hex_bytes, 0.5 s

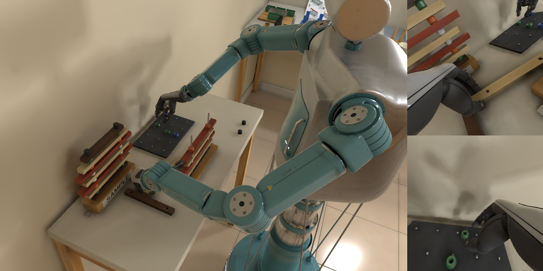R -116 845 1093, -34 87 -36, -73 0 69, 18, tips 15 24 124, 15 71 126, 6 43 74. L -129 875 740, 14 97 20, 83 0 -56, 20, tips 15 -29 124, 21 -64 125, 4 -64 125. Camera 892, 4 65 76, 100 -6 0

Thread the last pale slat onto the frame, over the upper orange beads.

800800800800800800CE880080080080080080080080080082F7FA74F7FB806816A4E7FF85E8028017AC800801793805
